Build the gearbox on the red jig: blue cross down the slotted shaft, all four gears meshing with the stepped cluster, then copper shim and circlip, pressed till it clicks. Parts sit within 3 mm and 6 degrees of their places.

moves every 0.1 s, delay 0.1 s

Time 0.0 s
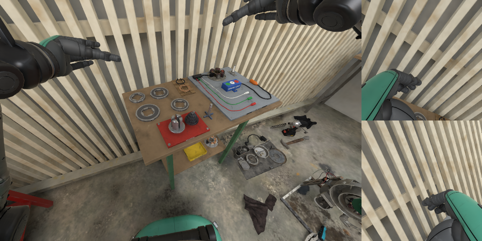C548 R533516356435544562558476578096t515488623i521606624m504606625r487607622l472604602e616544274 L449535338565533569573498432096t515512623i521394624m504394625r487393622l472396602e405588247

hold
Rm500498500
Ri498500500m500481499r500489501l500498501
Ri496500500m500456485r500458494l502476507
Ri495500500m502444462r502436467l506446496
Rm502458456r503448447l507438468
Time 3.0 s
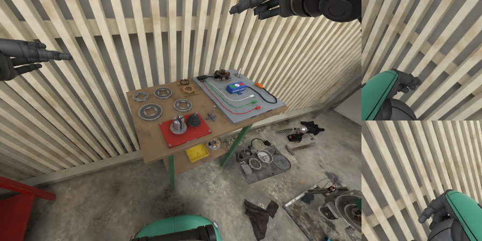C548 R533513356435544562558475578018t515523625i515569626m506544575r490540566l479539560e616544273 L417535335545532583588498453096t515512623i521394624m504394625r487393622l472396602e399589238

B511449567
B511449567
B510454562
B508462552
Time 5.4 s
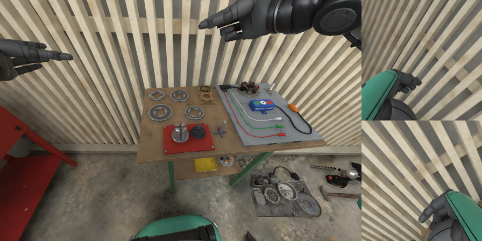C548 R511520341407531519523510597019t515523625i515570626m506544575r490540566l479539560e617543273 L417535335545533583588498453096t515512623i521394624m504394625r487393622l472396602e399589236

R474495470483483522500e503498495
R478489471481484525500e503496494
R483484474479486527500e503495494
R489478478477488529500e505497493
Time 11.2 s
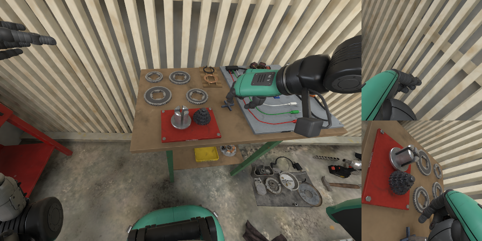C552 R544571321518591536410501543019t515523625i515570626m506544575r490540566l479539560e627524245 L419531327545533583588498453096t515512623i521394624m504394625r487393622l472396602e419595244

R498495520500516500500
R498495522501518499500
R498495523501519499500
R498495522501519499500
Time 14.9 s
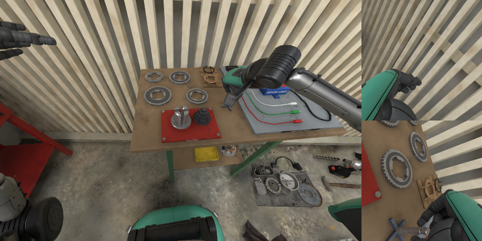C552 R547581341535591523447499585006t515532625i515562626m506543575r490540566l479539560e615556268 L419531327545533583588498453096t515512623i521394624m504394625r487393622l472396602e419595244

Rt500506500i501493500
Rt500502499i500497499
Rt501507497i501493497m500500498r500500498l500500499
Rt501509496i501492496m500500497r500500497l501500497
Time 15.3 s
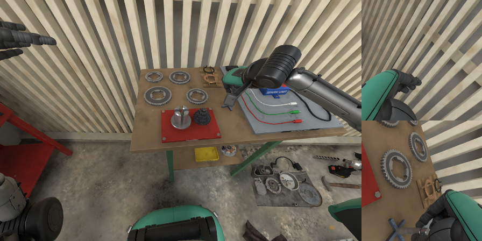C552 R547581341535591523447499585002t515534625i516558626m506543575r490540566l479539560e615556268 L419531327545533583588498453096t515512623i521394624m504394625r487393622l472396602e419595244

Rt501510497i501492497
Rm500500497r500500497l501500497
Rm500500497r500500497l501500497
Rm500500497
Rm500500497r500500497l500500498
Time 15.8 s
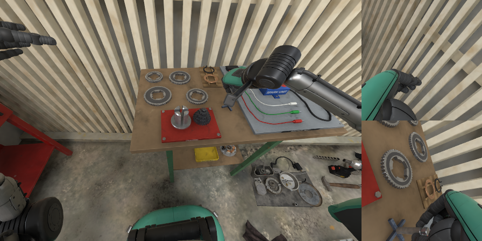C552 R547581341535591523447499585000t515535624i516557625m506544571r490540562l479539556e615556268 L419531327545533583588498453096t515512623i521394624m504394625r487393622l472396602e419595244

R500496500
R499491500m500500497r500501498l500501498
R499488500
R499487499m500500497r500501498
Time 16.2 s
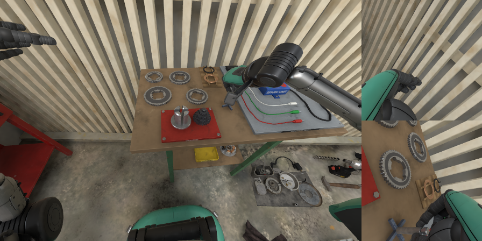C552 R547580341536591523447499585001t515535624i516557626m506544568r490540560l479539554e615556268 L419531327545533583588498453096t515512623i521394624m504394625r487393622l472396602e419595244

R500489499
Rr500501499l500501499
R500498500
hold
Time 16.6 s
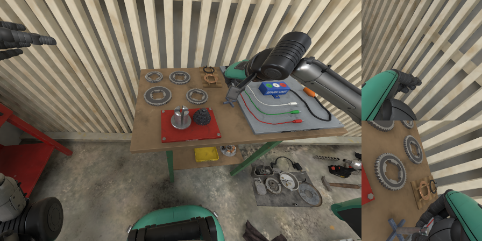C552 R547576341536591523447499585001t515535624i516557626m506544565r490541558l479540553e614555269 L419531327545533583588498453096t515512623i521394624m504394625r487393622l472396602e419595244

hold
R500495500500501500500
R499490499
R497481499500502500500
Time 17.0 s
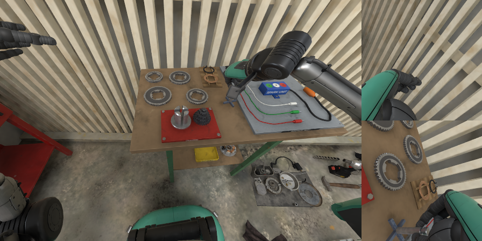C552 R547575341536591523447499585001t515535624i516557626m506544565r490542558l478541552e614555270 L419531327545533583588498453096t515512623i521394624m504394625r487393622l472396602e419595244

R495473498500503500500e492496514
R488467494500503500500
R480466489500504500500
R470471485500504500500
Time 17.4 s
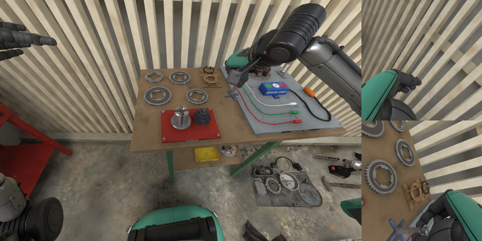C552 R545565340536591522450499587001t515535624i516557626m506544565r490542558l478541552e610554276 L419531327545533583588498453096t515512623i521394624m504394625r487393622l472396602e419595244

R462479482500505500500e469489535
R457488479501505500500e472478532
R456494478501505499500e471473530
R455498477500504500500e467473528
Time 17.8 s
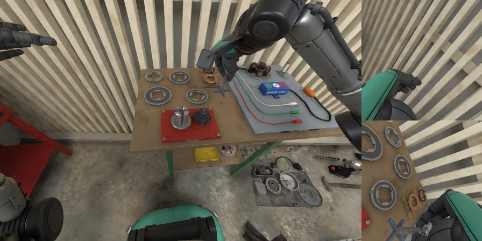C552 R530556332538590520456498590001t515535624i516557626m506544565r490542558l478541552e598550289 L419531327545533583588498453096t515512623i521394624m504394625r487393622l472396602e420595244

R455499477500504500500e467465525
R456499478500505501500e466456520
R459498479500505501500e465455515
R465500482500503501500e468465510
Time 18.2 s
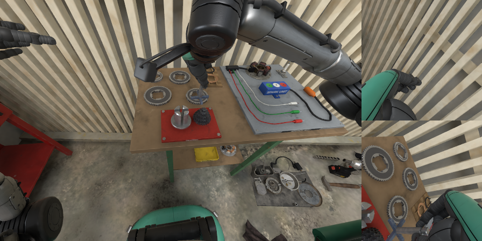C552 R511555322540590518462498593001t515535624i516557626m506544565r490542558l478541552e583535300 L419531327545533583588498453096t515512623i521394624m504394625r487393622l472396602e419595244

R473503486500502500500e473478507
R483505492e483488504
R492506496500500501500e493493501
R497503498
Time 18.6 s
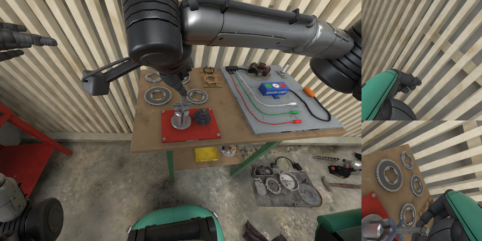C552 R499557316541590517466498594001t515535624i516557626m506544565r490542558l478541552e572524303 L419531327545533583588498453096t515512623i521394624m504394625r487393622l472396602e420595244

hold
R500499500
hold
hold
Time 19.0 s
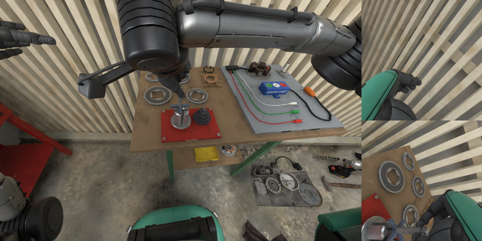C552 R499558315540590517466498594001t515535624i516557626m506544565r490542558l478541552e571523303 L419531327545533583588498453096t515512623i521394624m504394625r487393622l472396602e419595244

hold
R502502499e504498499
R504505499500499500500e507497498
R504508500501498501500e509496497
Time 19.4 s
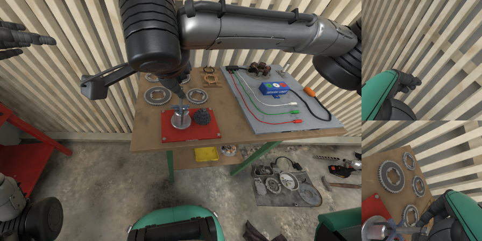C552 R499559315540590517465498594001t515535624i516557626m506544565r490542558l478541552e572523303 L419531327545533583588498453096t515512623i521394624m504394625r487393622l472396602e420595244

R503509500e507495497
R501509500e504495498
R500509500e502496499
R500512500e501495499
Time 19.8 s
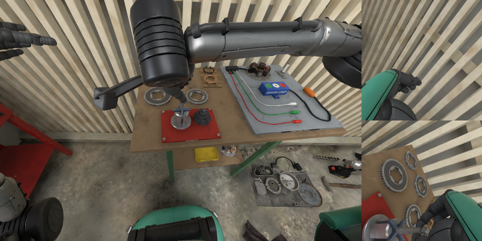C552 R500563316539590518464497593001t515535624i516557626m506544565r490542558l478541552e574521302 L419531327545533583588498453096t515512623i521394624m504394625r487393622l472396602e419595244

R500516500e500490498
R500517500e498490498
R500517499e499498500
R500514499
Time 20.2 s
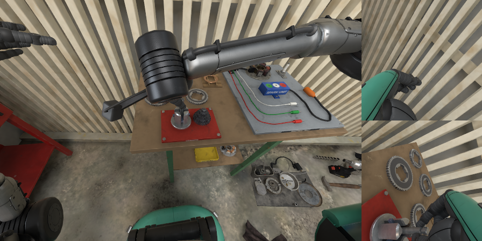C552 R500570316539590518464497593001t515535624i516557626m506544565r490542558l478541552e574518301 L419531327545533583588498453096t515512623i521394624m504394625r487393622l472396602e420595244

R500510500
R500505500
hold
hold
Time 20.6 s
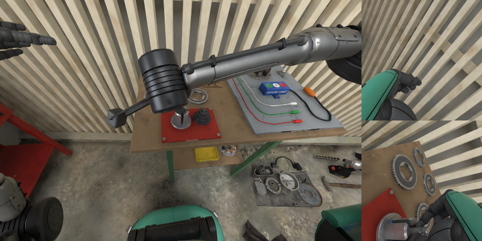C552 R500573315539590518464497593000t514536624i516558626m506544565r490542558l478541552e574519302 L419531327545533583588498453096t515512623i521394624m504394625r487393622l472396602e420595244

hold
Rt501504499i501495499
Rt500501500i500499500
Rt500499500i500501500
Rt500498500i500501499
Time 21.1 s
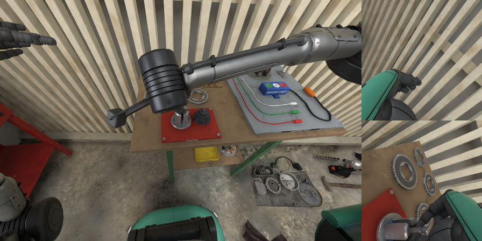C552 R500573315539591518464497593001t515536624i516559626m506544565r490542558l478541552e574519302 L419531327545533583588498453096t515512623i521394624m504394625r487393622l472396602e420595244

Rt500497500i500502499
Rt500496500i500502499
Rt500489500i499509500m500499503r500500502l500499502
Rt500481500i499513500m500498504r500499504l500499504
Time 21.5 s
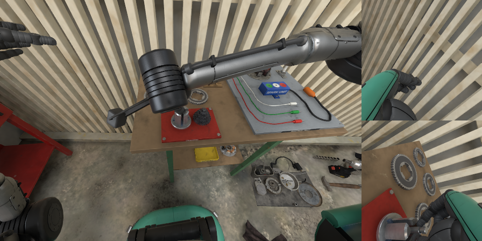C552 R500573315539591518464497593003t515535624i516561625m506544565r490542558l478541552e574519302 L419531327545533583588498453096t515512623i521394624m504394625r487393622l472396602e420595244

Rt500474499i499516500m500500507l500499503
Rt501474499i500517500
Rt500483500i500517500m500501505r500500502l500500502
Rt500487501i500518500
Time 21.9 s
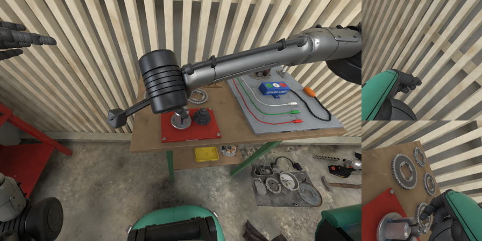C552 R500573315539591518464497593035t515510623i515578625m506543571r490541562l478540555e574519302 L419531327545533583588498453096t515512623i521394624m504394625r487393622l472396602e419595244

Rt500489501i500517500r500500502
Rt500486499i500516498r500500502l500500502
hold
Rr500500502
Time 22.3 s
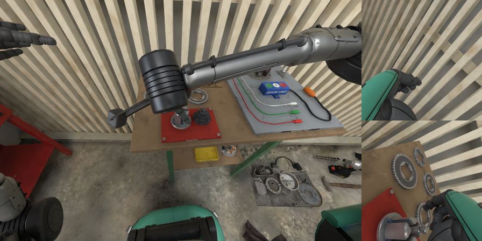C552 R500573315539591518464497593064t515493624i515601625m506544574r490541564l478540557e574519302 L419531327545533583588498453096t515512623i521394624m504394625r487393622l472396602e420595244

Rl501499501
Rl501499501
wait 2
R500497500
R500492500
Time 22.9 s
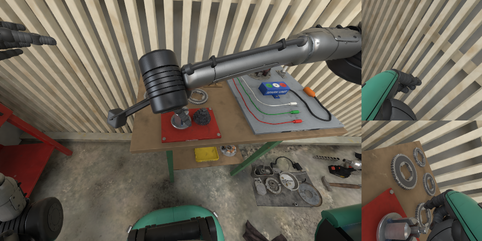C552 R500573315539591518464497593071t515487623i515603625m506544574r491540566l479539559e574519302 L419531327545533583588498453096t515512623i521394624m504394625r487393622l472396602e419595244

R499484502
R497475507
R492475518501499503500
R486484533502499508500e503496498
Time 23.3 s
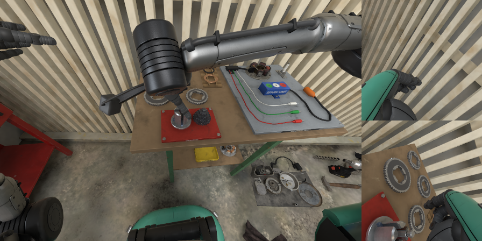C552 R499565318538591518464496593071t515487623i515603625m506544574r491540566l479539559e574517301 L419531327545533583588498453096t515512623i521394624m504394625r487393622l472396602e419595244

R482494544503499512500
R481500549504498513500
R480506549504498513500
R480510548504498514500
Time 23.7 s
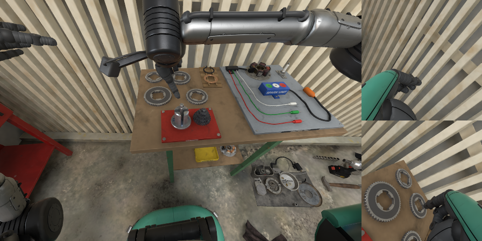C552 R490564336522595522463487592071t515487623i515603625m506544574r491540566l479539559e575518301 L419531327545533583588498453096t515512623i521394624m504394625r487393622l472396602e420595244

R481515547505498514500e499516503
R482518547505498514500
R481520546505498514500
R481521545505498514500
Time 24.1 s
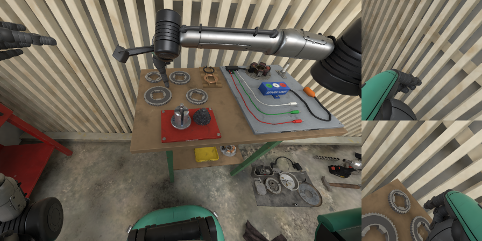C552 R481570356503596527465476590071t515487623i515603625m506544574r491540566l479539559e573525303 L419531327545533583588498453096t515512623i521394624m504394625r487393622l472396602e420595244

R482519541504498513500e489520503
R485517535504498512500e489516503
R489513526503499509500
R492509517502499506500
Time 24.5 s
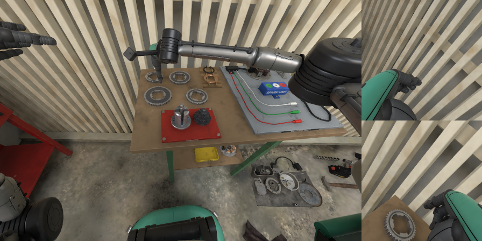C552 R473577373486594531468466588071t515487623i515603625m506544574r491540566l479539559e568533304 L419531327545533583588498453096t515512623i521394624m504394625r487393622l472396602e420595244

R495504510502499504500
hold
hold
hold
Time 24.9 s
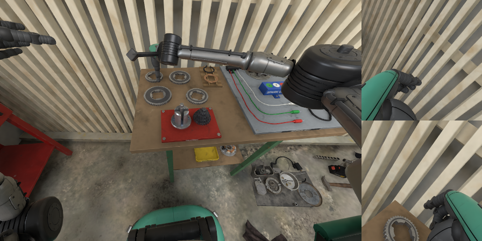C552 R470579377481593532469463587071t515487623i515603625m506544574r491540566l479539559e566536304 L419531327545533583588498453096t515512623i521394624m504394625r487393622l472396602e419595244

Ri501503499m500500501
Ri503503499m500501512
Ri506503500m499512533
Ri507503500m499541547
Ri506503499m500555538
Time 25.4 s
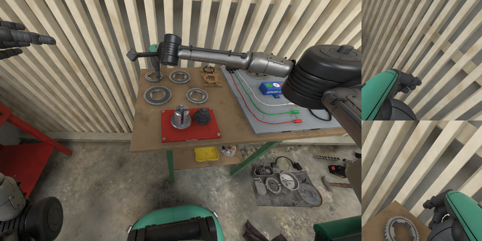C552 R470579376481593532469463587071t515487623i518603625m506544588r491540566l479539559e566536304 L419531327545533583588498453096t515512623i521394624m504394625r487393622l472396602e419595244

Rm501550518
Rm501528503
Rm501512499
hold
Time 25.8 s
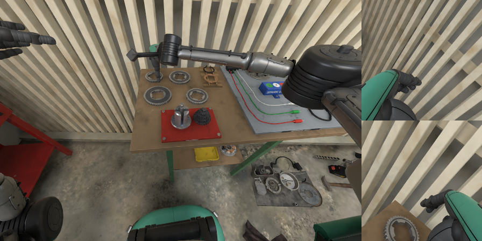C552 R470579376481593532469463587096t515487623i523602625m506602626r491540566l479539559e566536304 L419531327545533583588498453096t515512623i521394624m504394625r487393622l472396602e419595244

R499501502498500499500t500502501i500502500m501500500
R497505506494500496500t500510503i500498501m500494501r500500499l500500499
R494508509489500494500t500502501i500501500m500497500r499500500l500500501
R493511512486501492500t500508502i500497501m500495500l500500499
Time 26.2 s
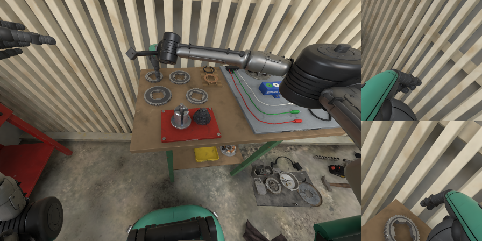C552 R470580378483594529468467589096t515490624i523602625m507604626r491540566l479539559e564536305 L419531327545533583588498453096t515512623i521394624m504394625r487393622l472396602e419595244

R492512514484501491500t500497499i500502499m500501499r500500501l500500501
R491513515484500491500m500502500
R493515512487500493500
R496516507493500496500m500501500
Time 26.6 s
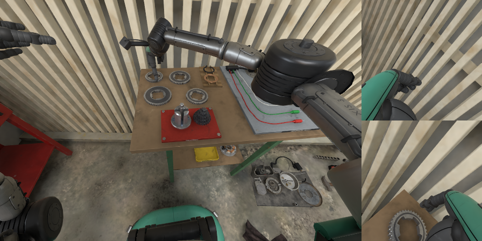C552 R467585382496600507465492594094t515492624i523600626m506602625r490540566l479539560e546535305 L419531327545533583588498453096t515512623i521394624m504394625r487393622l472396602e419595244

R499516504497500499500
R500513502
R500509501
R500504500
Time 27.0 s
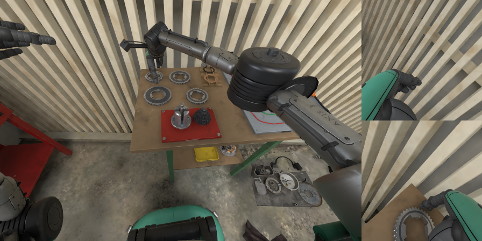C552 R466592384500600499465501594096t515490624i523599626m507603625r490540566l479539560e536538303 L419531327545533583588498453096t515512623i521394624m504394625r487393622l472396602e419595244

hold
hold
hold
Rt500508501i501499499m500494500
Rt500514501i501494499m500488500
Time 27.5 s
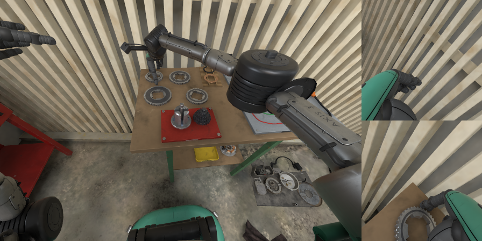C552 R466593384500600500465500594096t515491624i523599626m507603625r490540566l479539560e536539303 L419531327545533583588498453096t515512623i521394624m504394625r487393622l472396602e419595244

Rt500513500i501494499m500488500
R500500500t500510500i500506498m500488500
Rt500502500i500505499m500498500l500500499
Rt500510501i499499501m500494500r500500498l500500498
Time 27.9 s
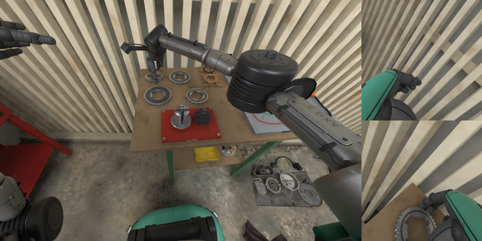C552 R466593385500600500465500594081t515501624i524599626m506594625r490540566l479539560e536539303 L419531327545533583588498453096t515512623i521394624m504394625r487393622l472396602e419595244

Rt500519501i499490502m500490500r500500497l501500497
Rt500522500i499490502m500489500
Rt500522500i500491501m500486500r500500497l501501497
Rt500521499m500486499r500500497
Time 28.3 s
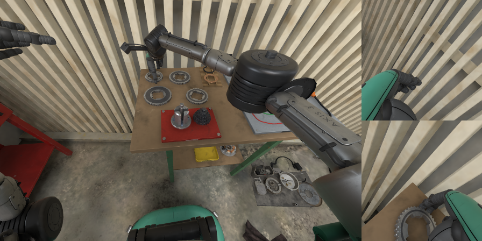C552 R466593384500600500465500594077t516503625i523595627m506595625r490540563l479539557e536539303 L419531327545533583588498453096t515512623i521394624m504394625r487393622l472396602e419595244

Rl500500498
Ri499493500r500500497l500500498
hold
R500498499r500500497l500501498
R500495499
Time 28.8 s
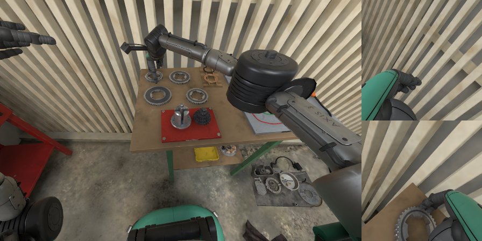C552 R466593385500600500465500594076t516503625i524594626m506594625r491540560l479540554e536539303 L419531327545533583588498453096t515512623i521394624m504394625r487393622l472396602e419595244

R500489500
R500483500r499501498l500501498
R500483500
R500485499
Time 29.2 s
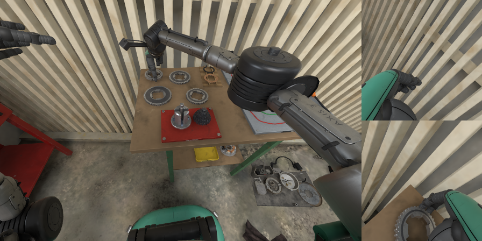C552 R466590384500600500465500594076t516503625i524594626m506594625r490540558l479541552e537537303 L419531327545533583588498453096t515512623i521394624m504394625r487393622l472396602e419595244

R500490499r500502499l500501499
hold
hold
R501497497e504495501
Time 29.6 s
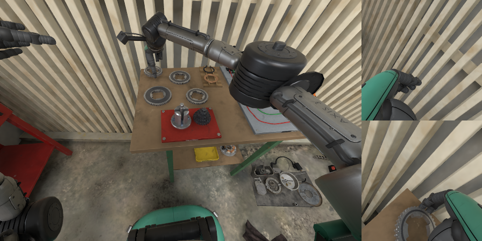C552 R466586384500600500465500594076t516503625i524594626m506594625r490542556l478542551e537535303 L419531327545533583588498453096t515512623i521394624m504394625r487393622l472396602e419595244

R503494493
R507490487
R510488480500500499500
R513484473500499499500
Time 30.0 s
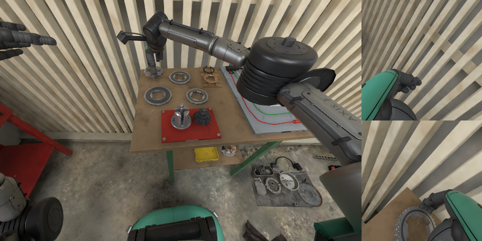C552 R467584382500600500465500594076t516503625i524595626m506594625r490543556l478542551e542534304 L419531327545533583588498453096t515512623i521394624m504394625r487393622l472396602e420595244

R515481467500499499500
R516479465e538486499
R516479464500499499500e534486497
R516479464t499521499i500493501e532487495
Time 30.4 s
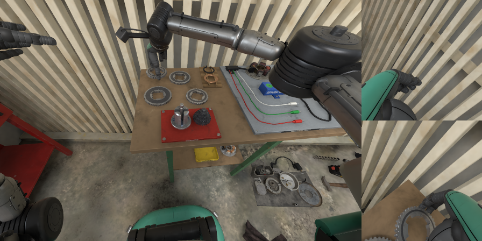C552 R473577369501600501465500594076t516503625i524595626m506594625r490543556l478542551e558529305 L419531327545533583588498453096t515512623i521394624m504394625r487393622l472396602e420595244

R516479465e529488494
R516479464
R517480464499499499500
R517482463
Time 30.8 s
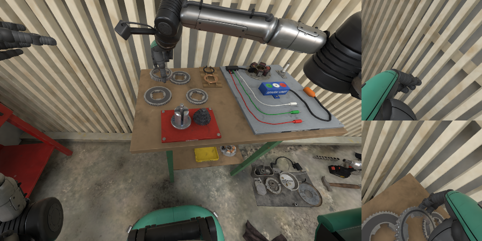C552 R481569354501600501464499593076t515503625i524594626m506595625r490543556l478542551e571524303 L419531327545533583588498453096t515512623i521394624m504394625r487393622l472396602e420595244

R518485461500499499500
R519489459500499499500e525492489
R520494457e524492488
R519497457499499499500
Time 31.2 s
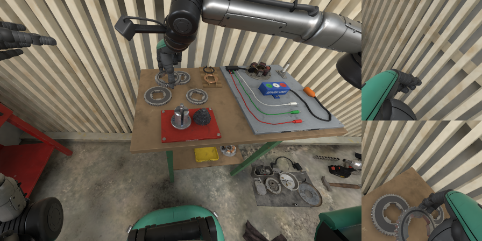C552 R489563338502600502462499593076t515503625i524594626m506595625r490543556l478542551e582522299 L419531327545533583588498453096t515512623i521394624m504394625r487393622l472396602e420595244

R519499458
R517500464500499499500
R514503470
R509511480
